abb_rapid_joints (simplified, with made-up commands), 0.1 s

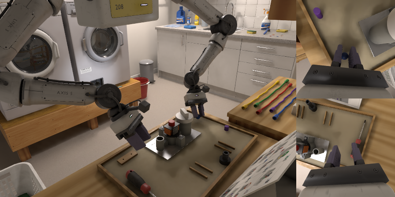R joints 11 57 -62 123 5 -49 -128, 348 -224 163, 55 25 -80, 42 -91 1, 34. L joints 42 47 -122 107 -34 -46 -77, 282 200 49, 54 -35 -76, -55 -84 0, 21. Torso joints 749. Base. Camera 761 -579 570, -65 62 -43, 70 71 -4
T_ROB_R: MoveAbsJ [10.8,57.0,-62.4,123.1,4.9,-49.3,-127.8], v10, fine, tool0;
T_ROB_R: g_MoveTo 33.7;
T_ROB_L: MoveAbsJ [41.8,47.5,-121.8,106.6,-33.7,-45.6,-76.9], v10, fine, tool0;
T_ROB_L: g_MoveTo 20.7;
Set_torso [748.5];
Set_base [0.0,0.0,0.0];

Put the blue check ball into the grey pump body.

T_ROB_L: MoveAbsJ [45.3,51.1,-122.5,115.1,-29.4,-48.5,-81.7], v400, fine, tool0;
T_ROB_L: g_MoveTo 18.0;
Set_base [0.0,0.1,0.0];
